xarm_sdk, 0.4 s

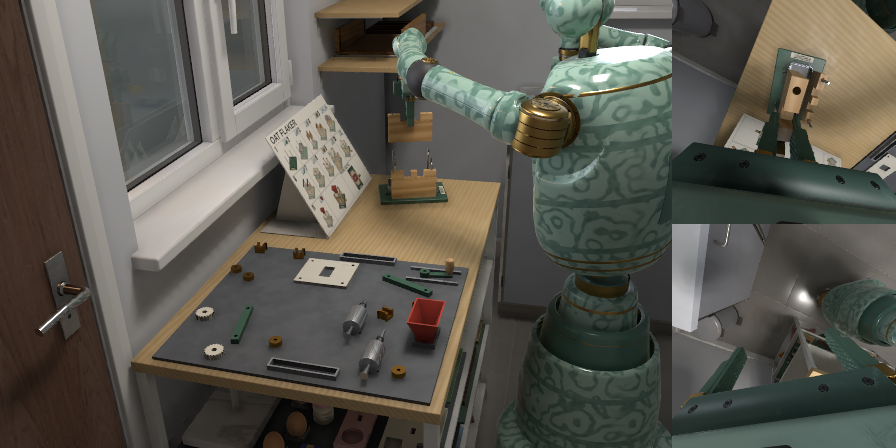R 324 -464 208, 1 0 -100, -86 50 0, 110. L 584 -16 215, -1 1 -100, -64 77 2, 16. Base. Camera -472 1500 772, 60 -67 -43, -76 -65 -5
right.set_servo_cartesian([323.7, -463.8, 208.4, -179.8, 0.3, -120.3])
right.set_gripper_position(850)
left.set_servo_cartesian([584.3, -16.0, 215.4, 179.1, 0.0, -140.3])
left.set_gripper_position(121)
base.move(0.0, 0.0, 0.0)

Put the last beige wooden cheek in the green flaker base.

right.set_servo_cartesian([323.6, -463.7, 208.5, -179.8, 0.4, -120.3])
left.set_servo_cartesian([590.1, -27.1, 197.5, 179.5, 0.3, -139.8])
left.set_gripper_position(0)
